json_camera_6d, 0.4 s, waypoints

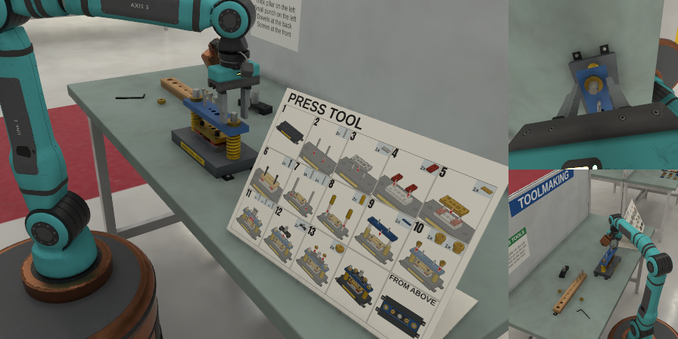R -47 -127 1087, -2 88 48, -83 25 -50, 46. Base. Camera 1418, 3 -88 -48
{"arm": {"position": [-0.047, -0.127, 1.087], "rotation": [0.557, 0.405, -0.725, -0.830, 0.250, -0.498], "gripper": 0.046}, "base": [0.000, 0.000, 0.000]}

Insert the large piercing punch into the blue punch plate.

{"arm": {"position": [-0.050, -0.169, 1.082], "rotation": [0.557, 0.405, -0.725, -0.830, 0.249, -0.498], "gripper": 0.046}, "base": [0.000, 0.000, 0.000]}
